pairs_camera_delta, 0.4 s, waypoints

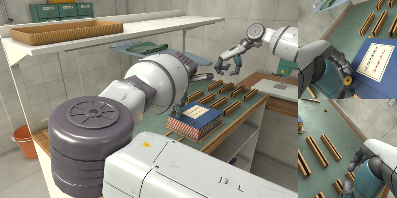R 423 -130 1165, 2 90 43, -97 -9 24, 14, tips 24 34 133, 26 82 135, 9 54 93. L 116 50 885, 3 90 43, 14 43 -89, 29, tips 21 -33 153, 34 -83 155, 9 -82 155. Base. Camera 519, -2 -90 -43

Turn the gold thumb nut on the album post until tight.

R: position x=+0 y=+0 z=+0 grip=+1 thumb thumb_x=+0 thumb_y=+0 thumb_z=+0 index index_x=+0 index_y=+0 index_z=+0 middle middle_x=+0 middle_y=+0 middle_z=+0 | L: position x=+1 y=+1 z=+0 rotation rx=-1.0 ry=-38.5 rz=-18.1 grip=-1 thumb thumb_x=+0 thumb_y=-1 thumb_z=+0 index index_x=+0 index_y=+0 index_z=+0 middle middle_x=+0 middle_y=+0 middle_z=+0 | base forward=+0 left=+0 turn_left=+0.0
